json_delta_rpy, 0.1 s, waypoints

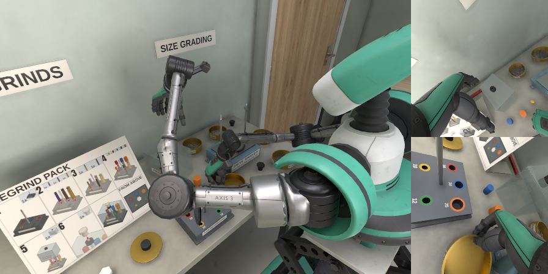R 428 144 26, -20 -21 -96, 67 69 -29, 0, tips 15 39 124, 24 52 126, 6 53 125, -10 40 64, -21 39 58. L 548 247 341, 0 0 -100, -100 0 0, 96, tips 15 12 123, 21 -106 124, 4 -106 125, -13 -107 122, -28 -104 102. Base. Camera -63 571 712, 66 -50 -56, -63 -78 -5

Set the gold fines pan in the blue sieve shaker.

{"right": {"position": {"x": -0.1, "y": 0.4, "z": 1.2}, "rotation": {"roll": 0.2, "pitch": 0.3, "yaw": 0.6}, "thumb": {"thumb_x": 2.1, "thumb_y": 16.7, "thumb_z": -6.4}, "index": {"index_x": -1.9, "index_y": -7.9, "index_z": -2.9}, "middle": {"middle_x": -1.0, "middle_y": -7.9, "middle_z": -4.0}, "ring": {"ring_x": 0.0, "ring_y": 0.0, "ring_z": -2.9}, "little": {"little_x": 0.7, "little_y": 0.5, "little_z": -1.7}}, "left": {"position": {"x": -0.1, "y": -0.1, "z": 0.2}, "rotation": {"roll": 0.0, "pitch": -0.3, "yaw": -0.1}}, "base": {"forward": 0.2, "left": 0.0, "turn_left": 0.0}}
